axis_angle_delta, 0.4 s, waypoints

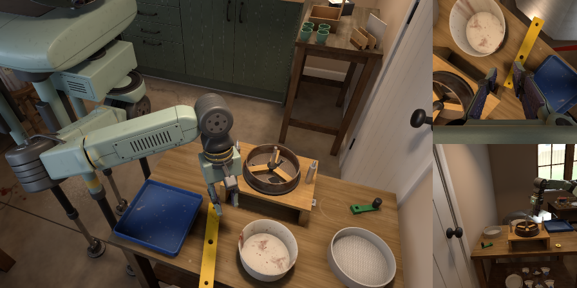R 614 -199 939, 16 -13 -98, -80 -60 -6, 32. Base. Camera 730 -580 1541, -24 66 -71, 94 33 -1

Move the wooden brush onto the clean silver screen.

position: 4.6 9.3 6.9; rotation: -0.13 -0.20 0.97 27.9
base: 0.0 0.0 0.0
